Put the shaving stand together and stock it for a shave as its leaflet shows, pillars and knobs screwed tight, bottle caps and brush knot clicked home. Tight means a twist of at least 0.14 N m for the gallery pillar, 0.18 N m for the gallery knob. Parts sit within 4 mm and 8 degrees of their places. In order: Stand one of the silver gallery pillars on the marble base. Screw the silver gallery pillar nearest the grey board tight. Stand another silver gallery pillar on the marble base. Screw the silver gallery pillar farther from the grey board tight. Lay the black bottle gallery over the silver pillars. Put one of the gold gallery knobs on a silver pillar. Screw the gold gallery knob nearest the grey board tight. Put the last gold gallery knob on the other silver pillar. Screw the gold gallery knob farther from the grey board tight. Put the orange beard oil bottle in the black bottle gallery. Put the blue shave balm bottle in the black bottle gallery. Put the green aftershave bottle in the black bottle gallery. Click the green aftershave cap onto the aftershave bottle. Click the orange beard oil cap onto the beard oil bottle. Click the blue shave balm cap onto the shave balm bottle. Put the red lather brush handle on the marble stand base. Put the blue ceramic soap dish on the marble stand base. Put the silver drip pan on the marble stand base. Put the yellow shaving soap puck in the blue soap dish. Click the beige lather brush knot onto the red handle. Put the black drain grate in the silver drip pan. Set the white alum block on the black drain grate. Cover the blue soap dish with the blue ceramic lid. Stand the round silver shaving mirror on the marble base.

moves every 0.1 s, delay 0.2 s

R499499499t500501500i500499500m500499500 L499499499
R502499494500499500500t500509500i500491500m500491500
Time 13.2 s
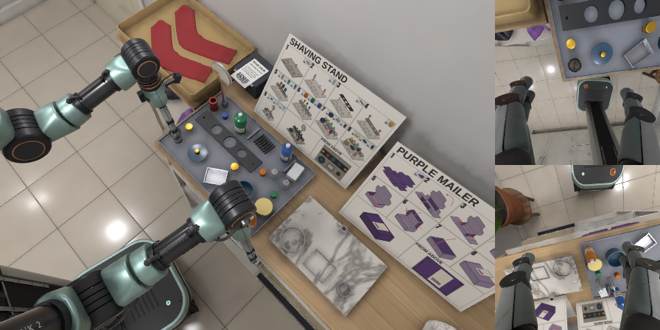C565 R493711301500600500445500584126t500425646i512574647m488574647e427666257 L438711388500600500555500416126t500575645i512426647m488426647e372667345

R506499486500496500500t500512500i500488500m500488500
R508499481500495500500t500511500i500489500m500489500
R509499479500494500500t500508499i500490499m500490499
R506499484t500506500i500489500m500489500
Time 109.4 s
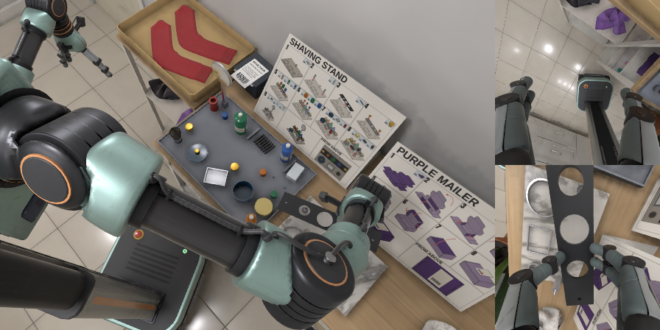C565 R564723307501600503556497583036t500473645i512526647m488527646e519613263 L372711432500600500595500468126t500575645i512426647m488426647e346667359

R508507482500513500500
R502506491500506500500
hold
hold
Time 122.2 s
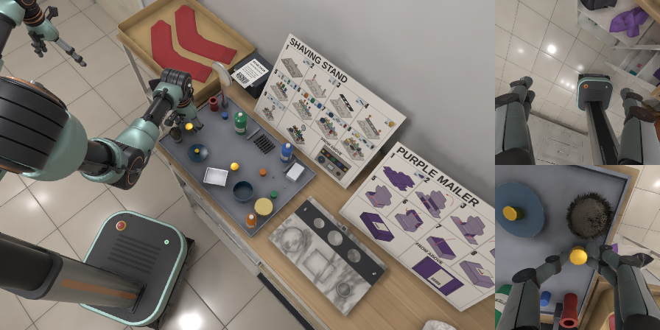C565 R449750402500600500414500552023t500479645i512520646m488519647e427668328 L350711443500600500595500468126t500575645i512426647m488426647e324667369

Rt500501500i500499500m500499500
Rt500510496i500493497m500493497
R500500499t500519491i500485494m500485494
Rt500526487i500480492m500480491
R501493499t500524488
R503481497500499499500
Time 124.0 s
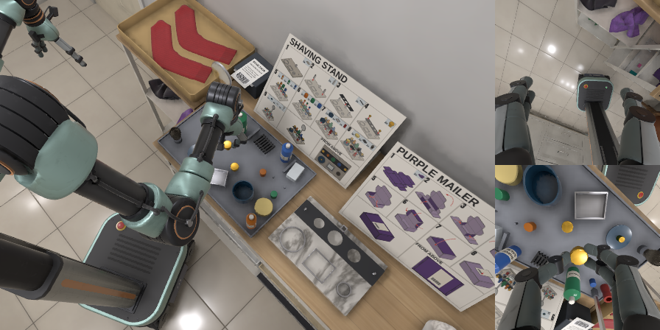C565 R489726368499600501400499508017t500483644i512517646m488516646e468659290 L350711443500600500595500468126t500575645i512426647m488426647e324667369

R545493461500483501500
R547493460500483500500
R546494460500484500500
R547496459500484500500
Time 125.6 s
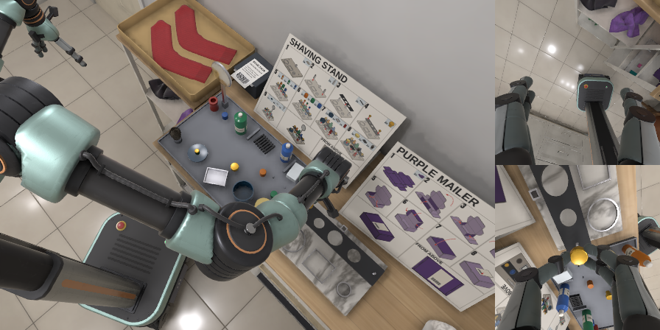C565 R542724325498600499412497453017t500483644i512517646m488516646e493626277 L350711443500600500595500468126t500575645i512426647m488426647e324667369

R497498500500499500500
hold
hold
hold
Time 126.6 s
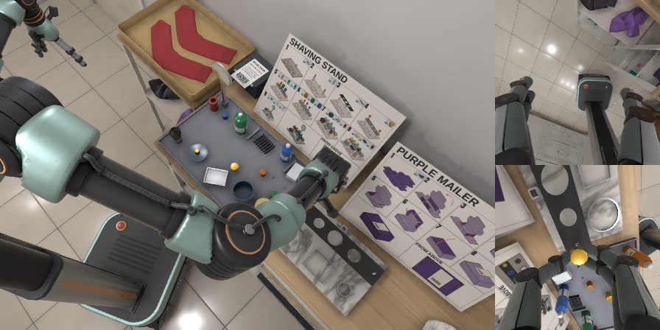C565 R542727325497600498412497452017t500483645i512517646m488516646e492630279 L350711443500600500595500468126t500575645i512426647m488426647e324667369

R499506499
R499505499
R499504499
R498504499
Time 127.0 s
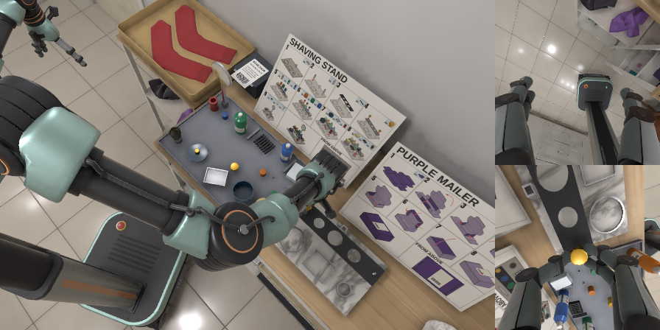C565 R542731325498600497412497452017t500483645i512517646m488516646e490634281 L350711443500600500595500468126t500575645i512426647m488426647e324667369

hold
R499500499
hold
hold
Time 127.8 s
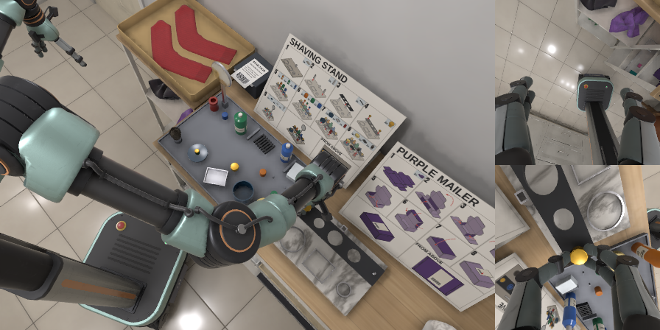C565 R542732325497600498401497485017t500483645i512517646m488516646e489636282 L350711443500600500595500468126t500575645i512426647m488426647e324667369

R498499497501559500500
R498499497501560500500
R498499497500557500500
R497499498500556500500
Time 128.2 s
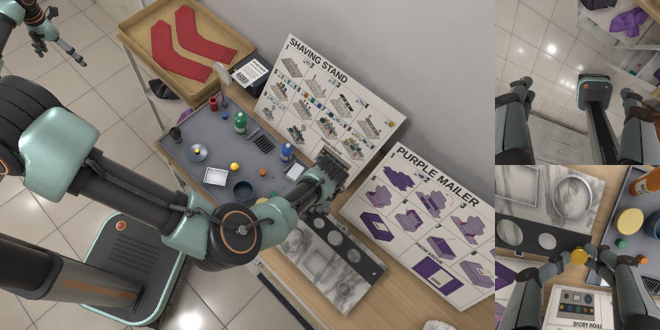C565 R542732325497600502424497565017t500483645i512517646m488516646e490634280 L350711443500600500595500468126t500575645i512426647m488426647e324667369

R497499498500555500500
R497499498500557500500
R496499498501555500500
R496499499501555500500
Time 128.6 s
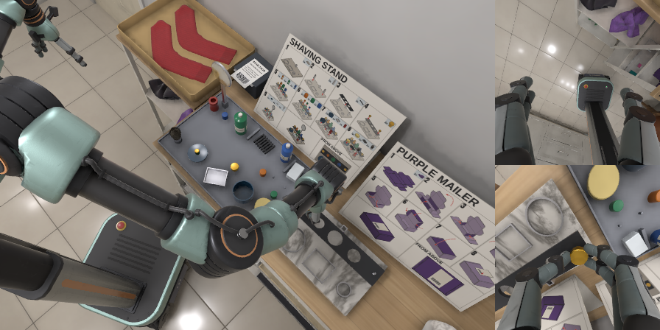C565 R542732324499600503496497600017t500483645i512517646m488516646e490632278 L350711443500600500595500468126t500575645i512426647m488426647e324667369

R496500499500556501500
R496499500500555500500
R496499500500556500500
R497500500501556500500
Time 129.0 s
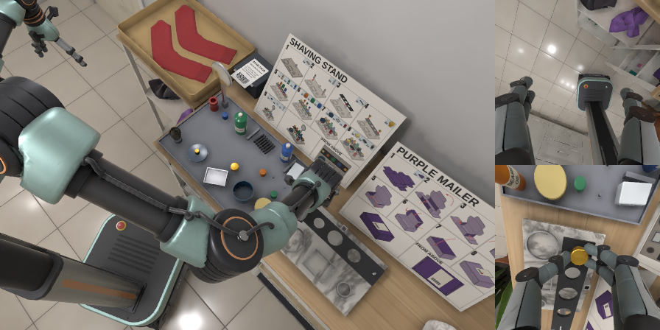C565 R541732324502600503569496573017t500483644i512517646m488517646e490632276 L350711443500600500595500468126t500575645i512426647m488426647e324667369

R497500501501556500500
R497499501500557500500
R498499501500558500500
R498500501501557500500i500479491
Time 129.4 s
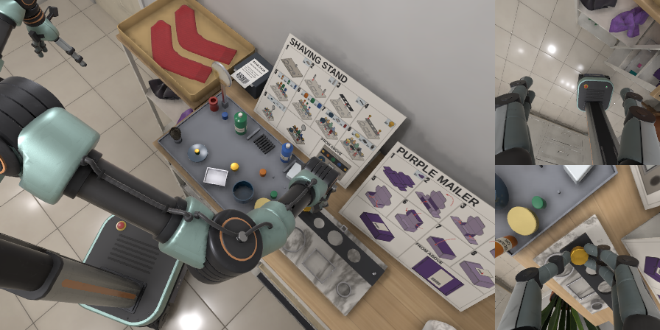C565 R541732325504600501600496499017t500483644i512518646m488517646e490632277 L350711443500600500595500468126t500575645i512426647m488426647e324667369

R498499501501558500500
R499499501500559500500
R499500501500560500500
R500499501500561500500
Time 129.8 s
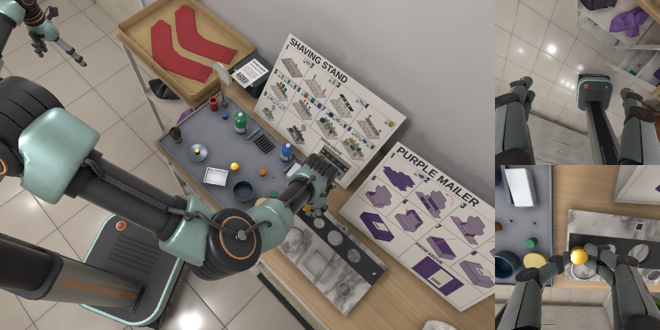C565 R541732325503600498566496425017t500483644i512517646m488517646e489634278 L350711443500600500595500468126t500575645i512426647m488426647e324667369

R500499500500562500500
R500500500500560500500
R500500499500560500500t500520491i500481492m500482493
R500499499500544500500t500509496i500491497m500492497
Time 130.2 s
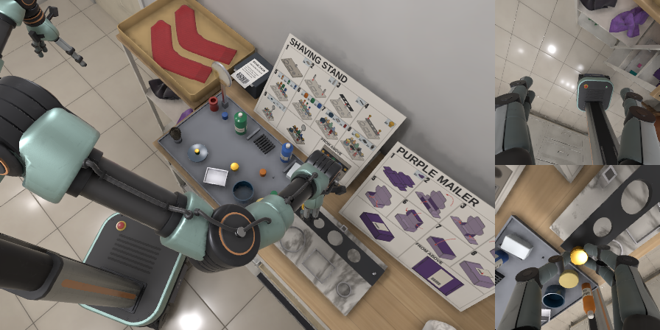C565 R541732325500600496484496401017t500483645i512517646m488517646e489636281 L350711443500600500595500468126t500575645i512426647m488426647e324667369

R499499499500520500500t500499500i500501500m500501500
Rt500499500i500502500m500502500
R499498500t500498500i500503500m500503500
Rt500497500i500504500m500504500
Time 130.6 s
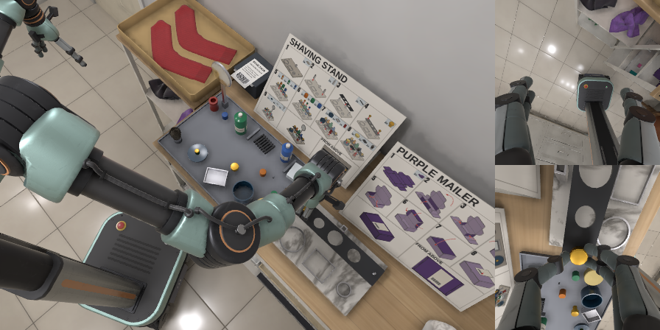C565 R542732325499600496447496416021t500481645i512519646m488518646e489636282 L350711443500600500595500468126t500575645i512426647m488426647e324667369

Rt500497500
R499499499500499499500m500502500
R498499499500482499500t500498500m500502500
R498498499501459500500
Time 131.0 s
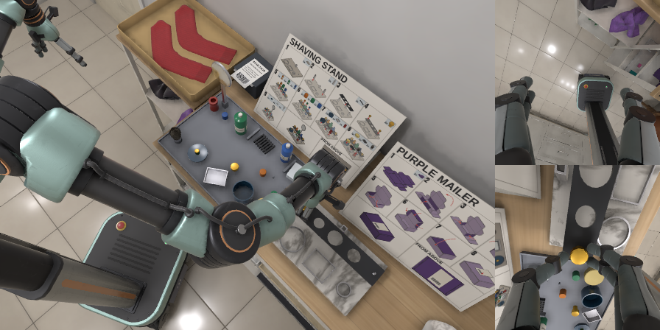C565 R542732326499600496447496415027t500478645i512523646m488522646e489636281 L350711443500600500595500468126t500575645i512426647m488426647e324667369

R498498500501443500500
R497498499501440500500t500499501
R497498498500440500500
R498498498501442500500
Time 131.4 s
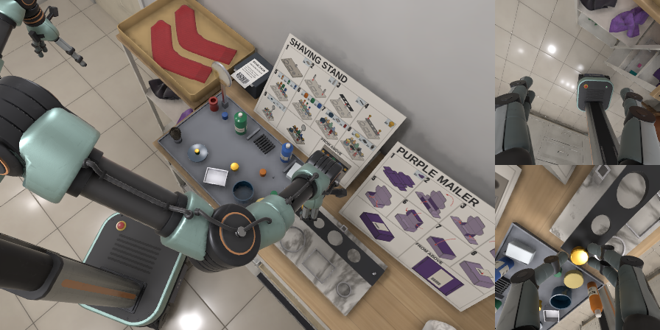C565 R541732325501600497517497401029t500476645i512523646m488523646e489635280 L350711443500600500595500468126t500575645i512426647m488426647e324667369

R498499499501442501500
R498499499500442501500
R498498498500441501500
R499498498500442501500
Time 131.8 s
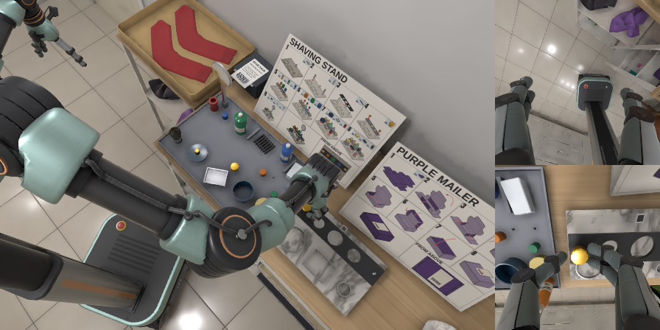C565 R541732325502600499585498448030t500476646i512523646m488523646e489634278 L350711443500600500595500468126t500575645i512426647m488426647e324667369

R499498498500441501500
R499499498500442501500
R499499498500442500500
R499499499500441500500
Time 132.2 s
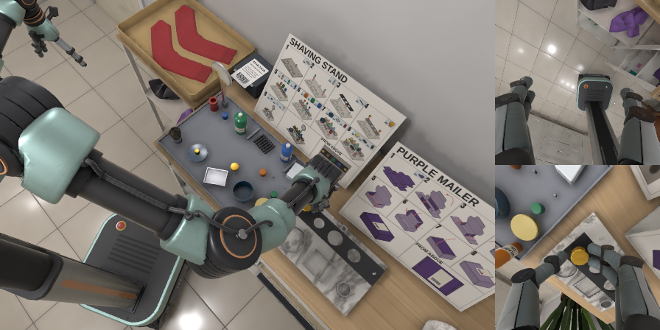C565 R541732325500600500596500529030t500476646i512523646m488523646e490633278 L350711443500600500595500468126t500575645i512426647m488426647e324667369

R500498499500441500500
R500498499500442500500
R500498499500442499500
R500499499500442499500
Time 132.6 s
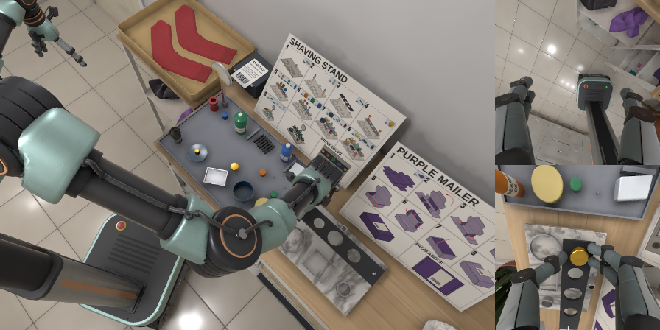C565 R541732324500600500541500591030t500476646i512523646m488523646e490633278 L350711443500600500595500468126t500575645i512426647m488426647e324667369

R499499499500441500500
R499499499499442500500
R500498500500441500500
R500498500500443500500
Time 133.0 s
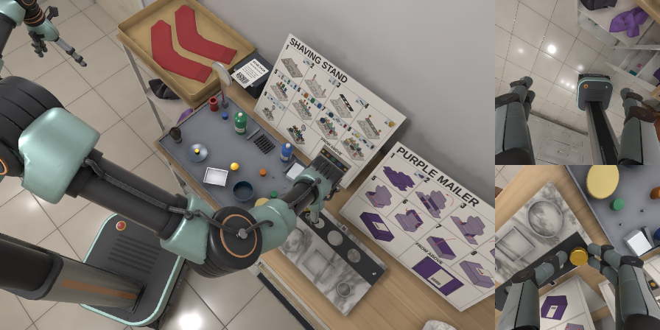C565 R541732324500600500459500591030t500476646i512523646m488523646e490633279 L350711443500600500595500468126t500575645i512426647m488426647e324667369

R499498500500442499500
R499499501500442499500
R499498501500441500500t500502500i500499500m500499500
R499498500500441500500t500506500i500495500m500495500
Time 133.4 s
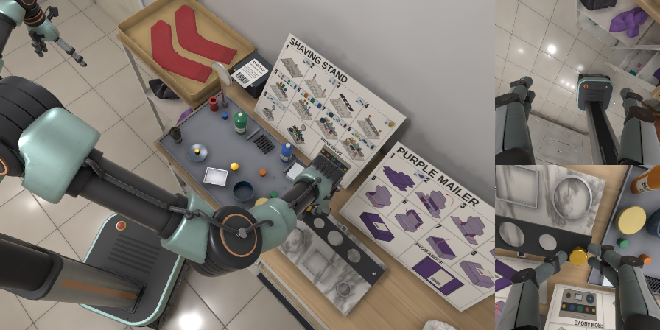C565 R542732325500600500405500530030t500476646i512523646m488523646e490634279 L350711443500600500595500468126t500575645i512426647m488426647e324667369

R499499500500441500500
R498499500500457500500t500506500i500495500m500495500
R498499500500479500500t500501500i500495500m500495500
Ri500500499m500495500
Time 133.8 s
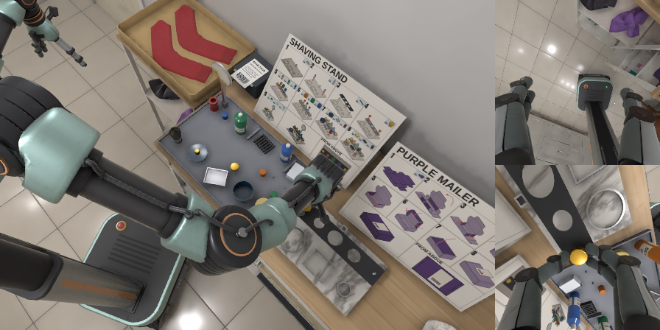C565 R542732325500600500411500455022t500480646i512519647m488519647e490634279 L350711443500600500595500468126t500575645i512426647m488426647e324667369

Rt500508497i500496498m500496498
Rt500519493i500488496m500490496
R499499499500514500500t500526488i500483494m500485493
R499498498500537500500t500520491i500486495m500487495
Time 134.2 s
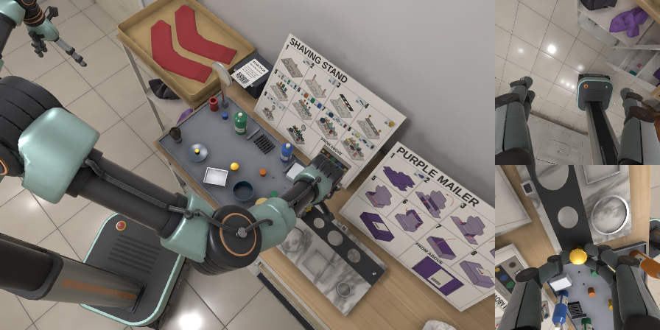C565 R542732325500600500413500451019t500482646i512518646m488517646e490634279 L350711443500600500595500468126t500575645i512426647m488426647e324667369

R498498498500553500500t500520491i500486495m500486495
R498498498500557500500i500485495
R498498498500558500500t500524488i500482493m500483493
R497498498500559500500t500526487i500480492m500481492
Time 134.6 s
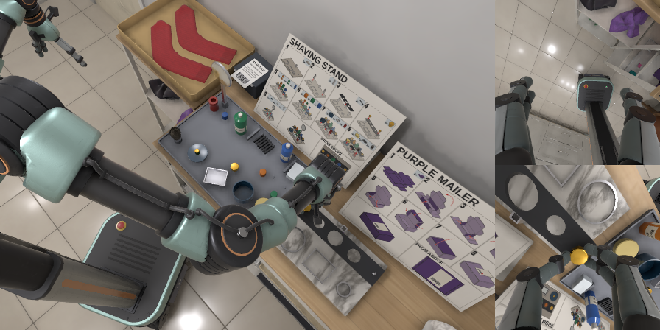C565 R542732325500600500401500514017t500483645i512518646m488517646e490634279 L350711443500600500595500468126t500575645i512426647m488426647e324667369

R497498498500558500500
R497498498500559500500
R497498499500559500500
R497498499500558500500
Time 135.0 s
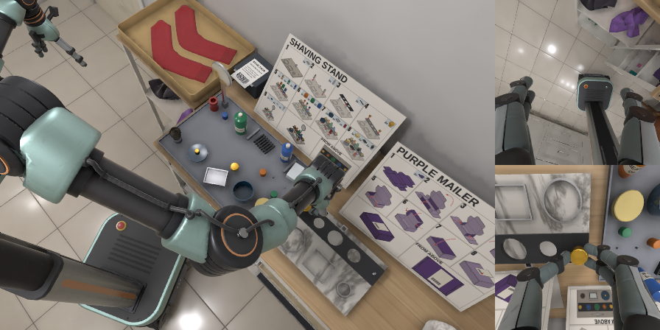C565 R542732324500600500445500583017t500483645i512517646m488517646e490633279 L350711443500600500595500468126t500575645i512426647m488426647e324667369

R497498499500559500500
R497498500500557500500
R497498500500557500500
R497498500500558500500
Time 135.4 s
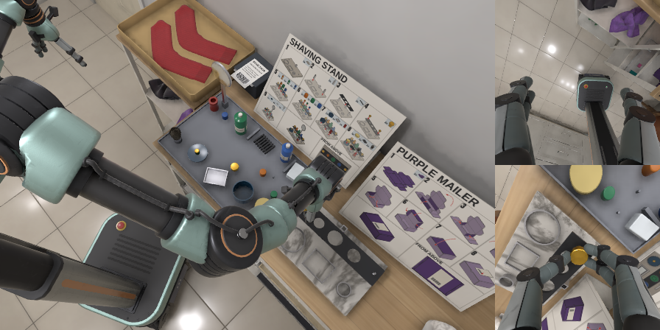C565 R542732324500600500526500597017t500483645i512517646m488517646e490633279 L350711443500600500595500468126t500575645i512426647m488426647e324667369

R497498500500559500500
R497498501500558500500
R497498501500558499500
R498498501500558499500
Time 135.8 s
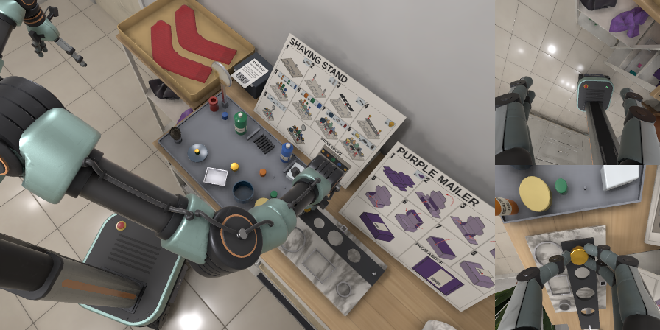C565 R541732324500600500589500545017t500483645i512517646m488517646e490633278 L350711443500600500595500468126t500575645i512426647m488426647e324667369

R498498501501558500500
R499498501501558500500
R499498500500559500500
R499498500500558500500
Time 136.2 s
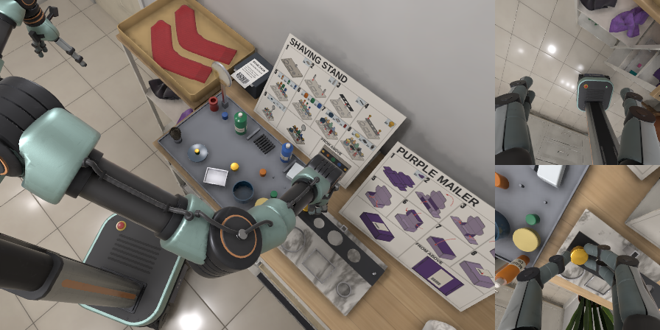C565 R541732325500600500593500464017t500483645i512517646m488517646e489634278 L350711443500600500595500468126t500575645i512426647m488426647e324667369

R499498500500558500500
R499498500501559500500
R500498500501557500500
R500498499500558500500
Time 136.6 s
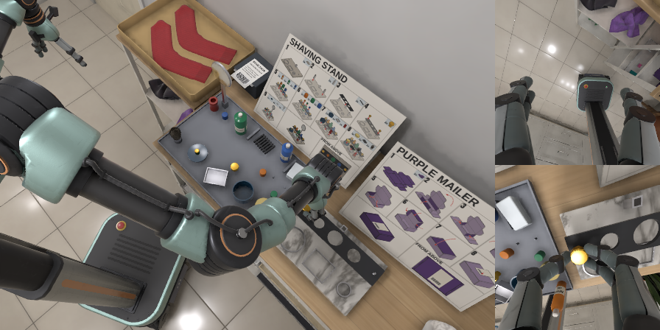C565 R541732325500600500535500406017t500483645i512517646m488517646e489634279 L350711443500600500595500468126t500575645i512426647m488426647e324667369

R500498499500558500500
R499498499500551500500t500516493i500488496m500488496
R499498499500529500500t500503499i500498499m500498499
R499497499t500499500i500501500m500501500
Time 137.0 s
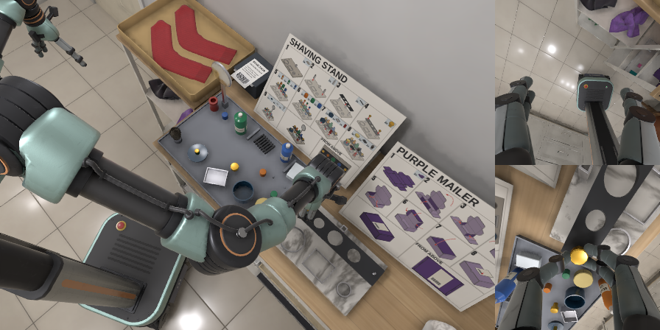C565 R542732325500600500457500410017t500483645i512517646m488517646e489634279 L350711443500600500595500468126t500575645i512426647m488426647e324667369

Rt500498500i500502500m500502500
Rt500497500i500503500m500503500
Rt500495500i500505500m500505500
hold
